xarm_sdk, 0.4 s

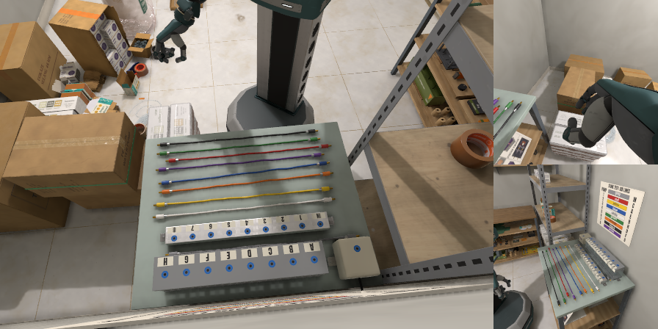R 474 -147 158, 44 32 -84, 45 -89 -11, 13, tips 17 27 107, 17 67 108, 6 43 75. Base. Camera 926 464 827, -36 -26 -90, -54 84 -3
arm.set_servo_cartesian([474.4, -147.3, 157.9, -172.8, -32.0, 23.1])
arm.set_gripper_position(112)
arm.move_thumb(17.1, 27.5, 106.6)
arm.move_index(17.2, 67.0, 107.5)
arm.move_middle(6.2, 43.4, 74.5)
base.move(0.0, 0.0, 0.0)

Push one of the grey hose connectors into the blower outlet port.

arm.set_servo_cartesian([475.2, -147.3, 157.8, -172.9, -32.0, 23.1])
arm.set_gripper_position(114)
arm.move_thumb(17.1, 27.2, 106.7)
arm.move_index(16.8, 67.0, 107.5)
arm.move_middle(6.1, 43.4, 74.7)
base.move(64.8, 0.9, 1.6)
